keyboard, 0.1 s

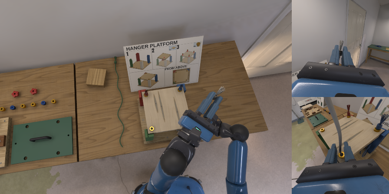R 187 881 189, -84 44 32, 35 0 94, 25. L 200 534 184, 56 -17 81, 82 17 -54, 14. Base. Camera 1940, -1 94 33, 100 1 0

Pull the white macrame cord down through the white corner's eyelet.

L> x3
